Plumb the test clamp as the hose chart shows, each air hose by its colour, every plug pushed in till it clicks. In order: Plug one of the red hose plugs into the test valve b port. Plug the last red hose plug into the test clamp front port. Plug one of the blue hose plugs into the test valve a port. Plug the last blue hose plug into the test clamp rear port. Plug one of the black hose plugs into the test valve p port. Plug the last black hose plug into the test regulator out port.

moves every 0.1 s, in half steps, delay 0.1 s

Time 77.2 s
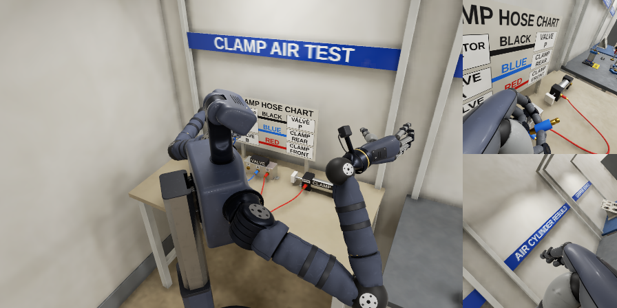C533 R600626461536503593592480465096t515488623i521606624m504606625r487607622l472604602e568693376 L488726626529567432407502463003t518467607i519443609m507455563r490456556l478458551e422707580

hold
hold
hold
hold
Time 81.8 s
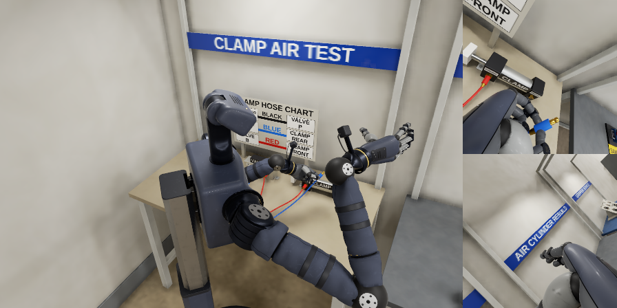C533 R600626461536503593591480465096t515488623i521606624m504606625r487607622l472604602e568693376 L583740551583535457478449417002t517466606i518443609m507455563r490456556l478458551e466746556

L541582498488454537500e591510447
L537580499483454534500e587494484
L535576504480456531500e580488495
L535574510477458526500e572490476
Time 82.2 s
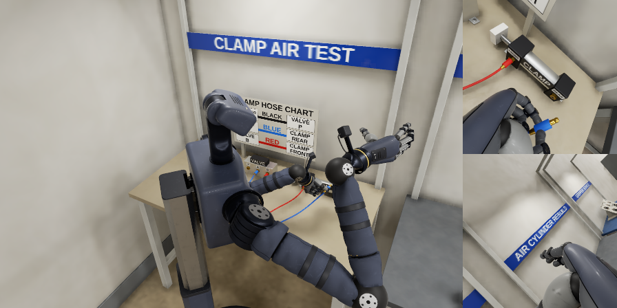C533 R600626461536503593591480465096t515488623i521606624m504606625r487607622l472604602e568693376 L592758550582554481521441422002t517466606i518443609m507455563r490456556l478458551e484749546

L535570510474460518500e564492462
L531562512476462511500e554490463
L528554517479464506500e546490472
L525540522484468501500e535490483
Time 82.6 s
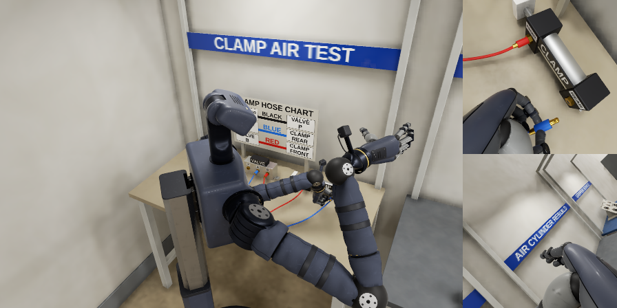C533 R600626461536503593591480465096t515488623i521606624m504606625r487607622l472604602e568693376 L599774553577564494551434444002t517466606i518443609m507455563r490456556l478458551e498747540

L518528524489476497500
L509512516495486497500
L502504506t501488494i503513492
Lt501493496i502509495
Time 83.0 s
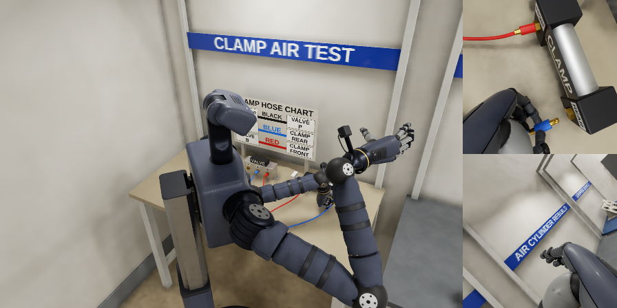C533 R600626461536503593592480465096t515488623i521606624m504606625r487607622l472604602e568693376 L603781558577563503559429461002t517466606i518443609m507455563r490456556l478458551e504745537

hold
hold
L501500502498500501500
L502500508491502505500
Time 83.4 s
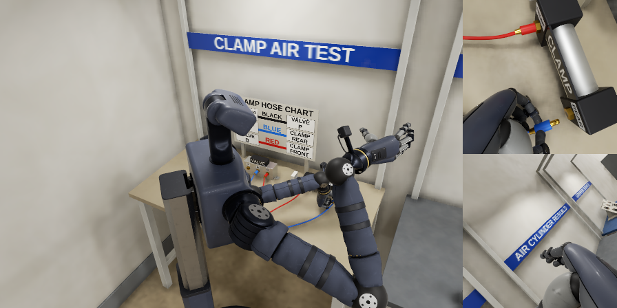C533 R600626461536503593592480465096t515488623i521606624m504606625r487607622l472604602e568693376 L604780558577563503559429461002t517466606i519443609m507455563r490456556l478458551e504745537

L504500513485502511500
L505498515485502511500
L506498513487502506500
L506500513
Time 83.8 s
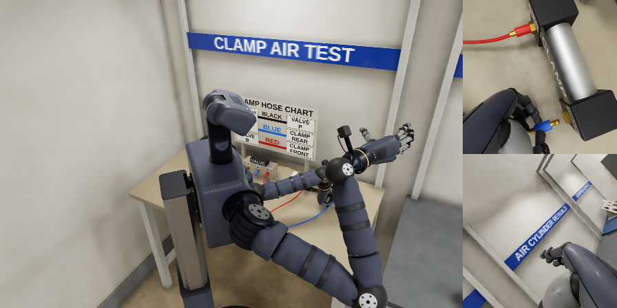C533 R600626461536503593592480465096t515488623i521606624m504606625r487607622l472604602e568693376 L604780560574567496563430466002t517466606i519443609m507455563r490456556l478458551e508743539

L505500511498500501500
L505500509
L505500509
L504498507
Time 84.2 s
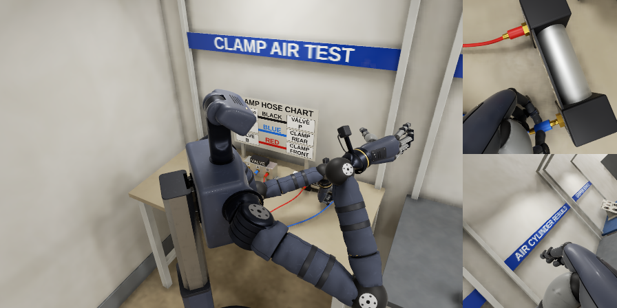C533 R600626461536503593592480465096t515488623i521606624m504606625r487607622l472604602e568693376 L605781562573568494563429468002t517466606i519443609m507455563r490456556l478458551e510742540

Lt502492496
Lt502490495i502511494
Lt502488494i502513493
Lt503486492i502515491
